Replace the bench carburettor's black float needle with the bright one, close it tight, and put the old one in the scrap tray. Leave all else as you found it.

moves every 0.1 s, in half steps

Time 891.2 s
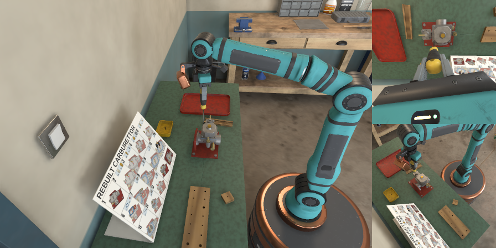C542 R515653464500600500508500400031

R502498498502498500500
hold
hold
R502498500500546500500
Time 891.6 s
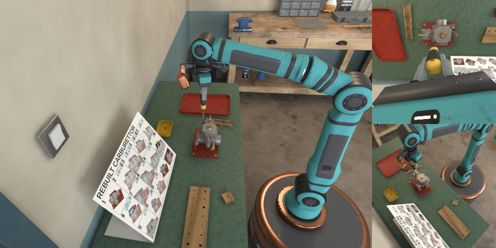C542 R515653464500600501508501400031

R502498502500592500500
R502500502500628500500
R502500502500634500500
R502498500502634500500
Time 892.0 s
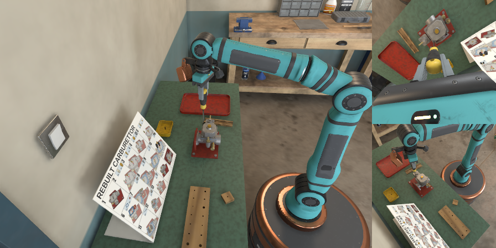C542 R515653464500600500440500420031

R502500500502634500500
R504500500502634500500
R504500500500634500500
R504498500500636500500
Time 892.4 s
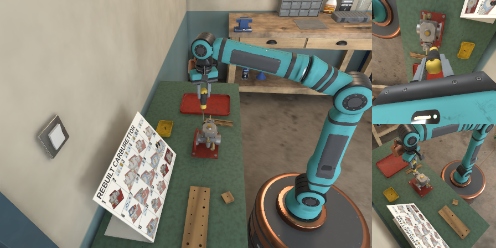C542 R516653464500600500401500489031

R502498500500636500500
R502500498500636500500
R504498498502634500500
R502498498500634500500
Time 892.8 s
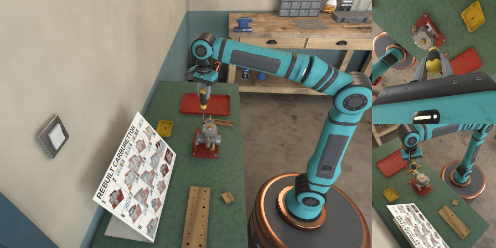C542 R516653464500600500424500565031

R502498498500634500500
R502498500500634500500
R502496498500608500500
R504490500500564500500
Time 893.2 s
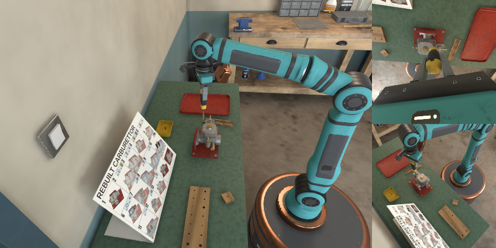C542 R516653464500600500487500599031

R502488500500500500500
R504490500500442500500
R502494500500400500500
R502498500500378500500
